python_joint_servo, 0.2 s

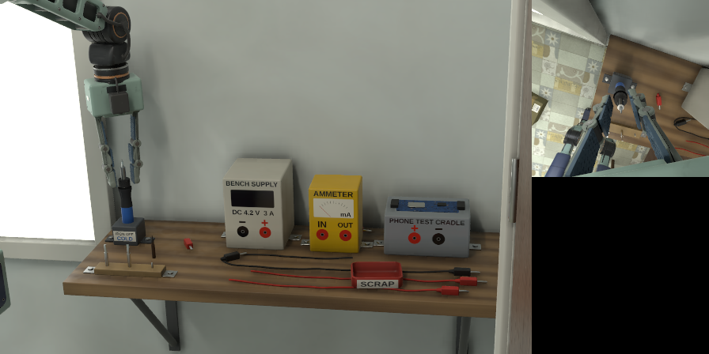R joints -17 60 -29 63 28 63 130, 673 19 138, 1 -1 -100, 62 -79 2, 31. Torso joints 413. Base. Camera -754 -712 664, 90 28 -33, 29 -96 -4
arm.servo_j([-0.291, 1.039, -0.515, 1.102, 0.483, 1.101, 2.261])
arm.gripper.move(0.031)
torso.move(0.413)
base.move(0.000, 0.000, 0.000)

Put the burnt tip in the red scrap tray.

arm.servo_j([-0.293, 1.017, -0.520, 1.104, 0.476, 1.119, 2.261])
